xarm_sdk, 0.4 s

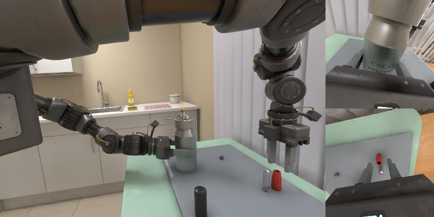R 545 -564 93, 0 0 -100, -70 -71 0, 41. L 545 -282 91, 54 -83 -13, -84 -55 0, 79. Base. Camera 12 -521 339, 83 53 -16, 53 -84 -6
right.set_servo_cartesian([544.8, -564.0, 93.3, 180.0, -0.4, -44.6])
right.set_gripper_position(319)
left.set_servo_cartesian([544.7, -282.5, 90.5, 179.7, -82.8, -56.3])
left.set_gripper_position(612)
base.move(0.0, 0.0, 0.0)

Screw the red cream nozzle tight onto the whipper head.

right.set_servo_cartesian([544.3, -558.9, 55.1, 179.9, 0.4, -44.6])
left.set_servo_cartesian([544.9, -282.5, 90.3, 179.3, -82.9, -56.0])
left.set_gripper_position(535)
